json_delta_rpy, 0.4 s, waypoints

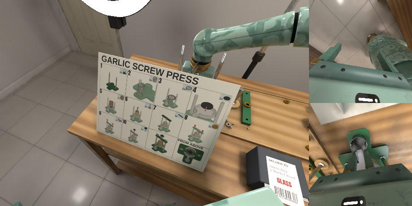R 536 -272 877, 1 0 -100, 56 83 0, 21. L 193 363 656, 0 0 -100, 0 -100 0, 110. Base. Camera 166 -17 1303, 61 -14 -78, -23 -97 0

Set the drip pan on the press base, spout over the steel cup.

{"right": {"position": {"x": 0.1, "y": 0.1, "z": -0.5}, "rotation": {"roll": 0.1, "pitch": 0.2, "yaw": 0.0}, "grip": 0.55}, "base": {"forward": 0.1, "left": 0.0, "turn_left": 0.0}}
